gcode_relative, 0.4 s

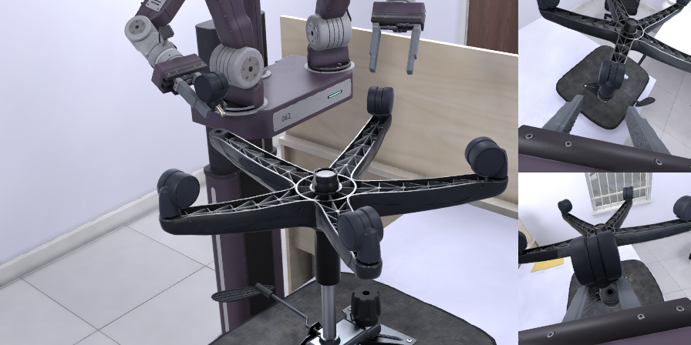R 278 -476 567, 88 -6 -46, -5 -100 4, 31. L 495 -139 602, 25 -59 -77, -92 -40 0, 70. Camera 1377 -1449 1123, -64 63 -44, 73 68 -6

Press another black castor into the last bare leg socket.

T1 G91 G1 X-0.3 Y-1.2 Z1.8 A0.6 B14.2 C1.9 S0.2
T2 G91 G1 X0.1 Y-0.3 Z-0.1
